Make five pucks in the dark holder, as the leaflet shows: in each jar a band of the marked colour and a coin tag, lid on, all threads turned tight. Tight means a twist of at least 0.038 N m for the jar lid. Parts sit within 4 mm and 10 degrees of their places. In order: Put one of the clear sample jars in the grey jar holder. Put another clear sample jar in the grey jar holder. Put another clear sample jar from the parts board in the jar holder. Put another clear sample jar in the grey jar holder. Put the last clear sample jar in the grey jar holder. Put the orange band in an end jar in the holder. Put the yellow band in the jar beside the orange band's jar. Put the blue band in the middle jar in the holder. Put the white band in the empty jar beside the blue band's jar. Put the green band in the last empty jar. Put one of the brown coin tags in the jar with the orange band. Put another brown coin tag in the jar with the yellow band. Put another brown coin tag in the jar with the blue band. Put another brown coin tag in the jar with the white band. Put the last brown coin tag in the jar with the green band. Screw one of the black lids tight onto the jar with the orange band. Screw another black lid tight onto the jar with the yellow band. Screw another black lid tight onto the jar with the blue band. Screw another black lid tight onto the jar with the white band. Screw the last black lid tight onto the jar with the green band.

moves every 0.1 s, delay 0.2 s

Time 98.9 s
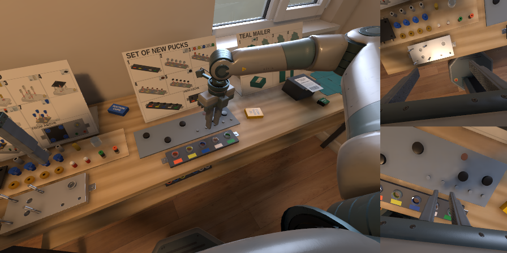C550 R518630360500600500582500558028e601548345 L402581283500600500595500531128e337534233

R490509546
R493514531
R497516518e487506505
R499512508e493504503 Le500502502
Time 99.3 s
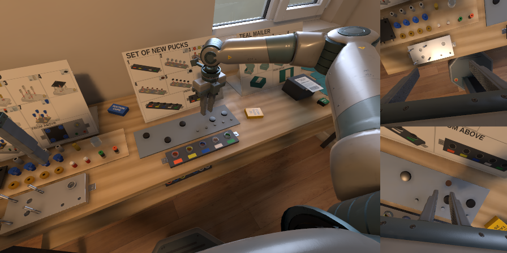C550 R514631379500600499582500558028e592549349 L402581283500600500595500531128e337534232

hold
hold
hold
hold
